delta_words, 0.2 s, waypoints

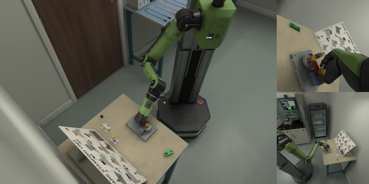R -7 1000 584, -41 91 2, -32 -12 -94, 26, tips 15 26 125, 24 67 125, 6 67 125, -10 40 66. Camera 1075, -2 79 61, 100 2 0

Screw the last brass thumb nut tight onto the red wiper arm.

R down 2 tipaway 0 close 1t500500500i500500500m500499500r500500500
